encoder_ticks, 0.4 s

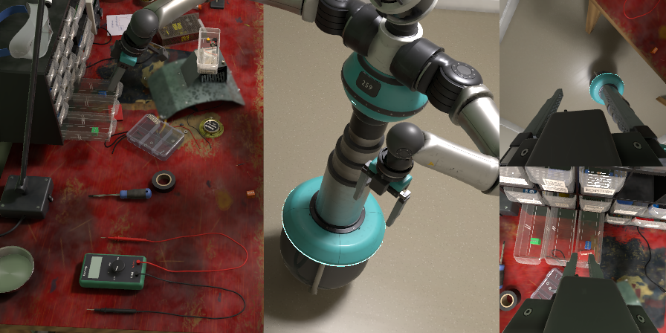R joints 89 71 -94 73 71 -68 51, 484 -530 147, 32 -30 -90, -69 -72 -1, 21. L joints 99 65 -80 120 103 -104 57, 331 230 247, 0 0 -100, 0 -100 0, 80. Torso joints 195. Camera 1071 483 1274, -47 -39 -79, -72 69 8
3062,2854,981,2883,2861,1275,2630,21,3171,2790,1142,3412,3216,868,2691,80,195

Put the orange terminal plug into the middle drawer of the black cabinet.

3105,2884,943,3157,2808,1190,2835,21,3168,2789,1147,3411,3216,866,2691,80,194
